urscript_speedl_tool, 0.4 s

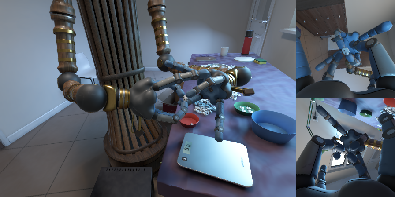R 98 228 393, 96 21 17, -6 -46 89, 18, tips 0 -18 163, 115 0 177, 0 19 164, -116 0 177. L 103 224 394, -86 1 -51, 30 -79 -53, 35, tips 0 28 179, 146 0 157, 0 -27 179, -146 0 158. Camera 446, -4 48 88, 100 9 0

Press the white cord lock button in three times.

speedl(in_tool([0.008, -0.010, 0.016, 0.09, 0.16, -0.07]), a=5) # right
rq_move(251) # right
set_thumb([0.000, -0.007, 0.005]) # right
set_index([0.000, 0.000, 0.000]) # right
set_middle([0.000, 0.013, 0.008]) # right
set_ring([0.000, 0.000, 0.003]) # right
speedl(in_tool([-0.015, -0.002, -0.109, 0.00, 0.00, 0.00]), a=5) # left
rq_move(208) # left
set_thumb([0.000, 0.000, 0.000]) # left
set_index([0.000, 0.000, 0.000]) # left
set_middle([0.000, 0.000, 0.000]) # left
set_ring([0.000, 0.000, 0.000]) # left
